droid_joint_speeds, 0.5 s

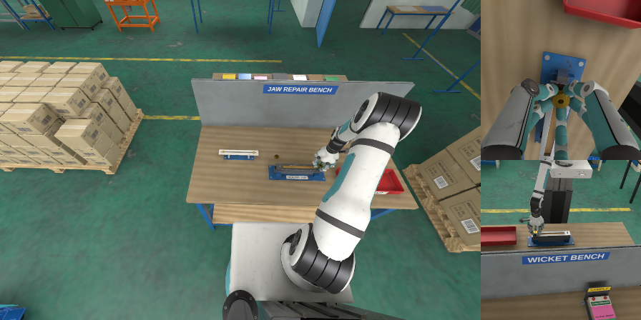R joints 28 52 94 0 34 -164, 560 -260 98, 0 0 -100, -72 69 0, 24, tips 0 -21 146, 19 -6 146, 12 16 147, -11 16 147, -19 -6 146. Torso joints 869. Base. Camera 15 187 944, 56 1 -83, 3 -100 0

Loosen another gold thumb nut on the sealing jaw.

[0.00, 0.00, 0.00, 0.00, 0.00, 1.37, 0.80, 0.000, -0.014, 0.001, 0.015, -0.006, 0.003, 0.008, 0.014, 0.003, -0.008, 0.013, 0.003, -0.014, -0.006, 0.003, 0.000, 0.000, 0.000, 0.000]
